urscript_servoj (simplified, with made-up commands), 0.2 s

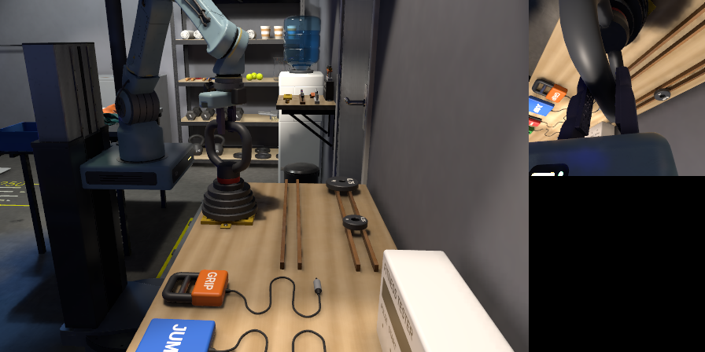R joints 43 25 -2 101 -17 63 -25, 409 -342 223, -1 -1 -100, 59 80 -1, 22. Torso joints 512. Base. Camera 560 -1329 424, -7 95 -31, 100 7 -1
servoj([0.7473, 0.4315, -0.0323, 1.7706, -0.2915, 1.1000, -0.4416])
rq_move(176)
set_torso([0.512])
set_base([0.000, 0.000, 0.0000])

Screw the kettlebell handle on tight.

servoj([0.7479, 0.4330, -0.0325, 1.7654, -0.2933, 1.1041, -0.4441])
rq_move(255)
